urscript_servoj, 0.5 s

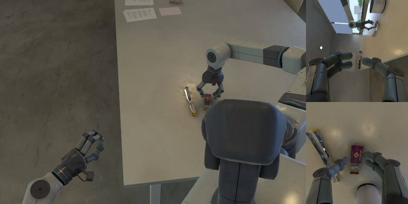R joints 81 99 -93 85 -85 69 -51, 391 -658 39, -2 0 -100, -80 -59 2, 39, tips 0 -29 145, 12 28 147, -12 28 147. L joints 50 35 -55 111 122 -33 -65, 512 -106 203, 0 -100 1, 0 -1 -100, 19, tips 0 19 130, 12 -17 131, -12 -17 131. Torso joints 199. Camera 90 169 905, 41 -53 -74, -79 -61 1
servoj([1.4131, 1.7295, -1.6247, 1.4872, -1.4896, 1.2009, -0.8949]) # right
rq_move(176) # right
set_thumb([0.000, -0.029, 0.145]) # right
set_index([0.012, 0.028, 0.147]) # right
set_middle([-0.012, 0.028, 0.147]) # right
servoj([0.8740, 0.6088, -0.9567, 1.9433, 2.1346, -0.5835, -1.1410]) # left
rq_move(217) # left
set_thumb([0.000, 0.019, 0.130]) # left
set_index([0.012, -0.017, 0.131]) # left
set_middle([-0.012, -0.017, 0.131]) # left
set_torso([0.199])

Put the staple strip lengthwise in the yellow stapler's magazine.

servoj([1.3777, 1.7279, -1.5611, 1.5665, -1.5689, 1.3030, -1.4204]) # right
rq_move(175) # right
set_index([0.012, 0.028, 0.146]) # right
